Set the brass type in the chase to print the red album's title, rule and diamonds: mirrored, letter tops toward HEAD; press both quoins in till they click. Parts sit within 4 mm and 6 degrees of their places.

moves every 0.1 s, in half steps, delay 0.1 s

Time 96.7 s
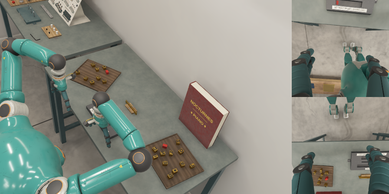C545 R482784458499600500440500580126t500425646i512574647m488574647e526740399 L431771497500600500560500420126t500575645i512426647m488426647e369728535

hold
B501502500
B505506500
B510511500
B515517500
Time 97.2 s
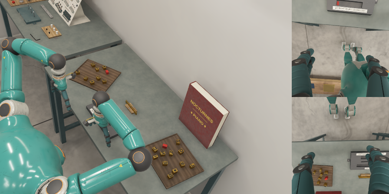C545 R482783459500600500440499580126t500425646i512574647m488574647e526740400 L431770498501600500560500420126t500575645i512426647m488426647e369728536

B519522500
B523527500
B526530500
B528533500
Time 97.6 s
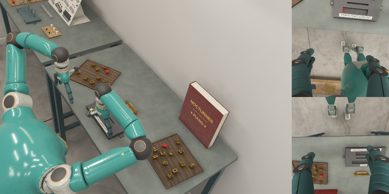C545 R483784473499600500440499580126t500425646i512574647m488574647e527740412 L432771512500600500560500420126t500575645i512426647m488426647e369728549

B530534500
B531535500
B530535500
B528534500
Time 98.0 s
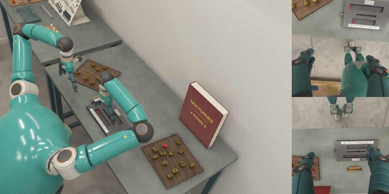C545 R485784494499600500440500580126t500425646i512574647m488574647e529740432 L434771533500600500560500420126t500575645i512426647m488426647e371728569

B527531500
B524528500
B521524500
B517520500
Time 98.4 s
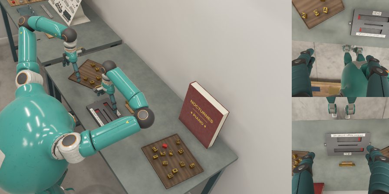C545 R486784512499600500440500580126t500425646i512574647m488574647e530740451 L435771551500600500560500420126t500575645i512426647m488426647e372728587

B513514500
B508509500
hold
hold
